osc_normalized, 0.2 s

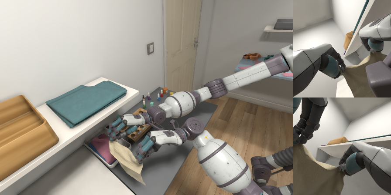R 941 254 249, 62 63 -46, 33 32 89, 0, tips 21 54 151, 29 68 154, 6 67 153. L 783 319 247, 58 59 -56, -39 -40 -83, 0, tips 21 -54 150, 30 -67 153, 5 -68 153. Base. Camera 631 606 755, 28 -78 -57, -96 -27 -9

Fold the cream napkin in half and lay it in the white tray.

[0.003, -0.001, 0.004, 0.000, 0.000, 0.000, 1.00, 0.000, 0.000, 0.000, 0.000, 0.000, 0.000, 0.000, 0.000, 0.000, 0.000, 0.004, -0.001, 0.014, 0.003, -0.004, 0.99, 0.000, 0.000, 0.000, 0.000, 0.000, 0.000, 0.000, 0.000, 0.000, 0.000, 0.000, 0.000]
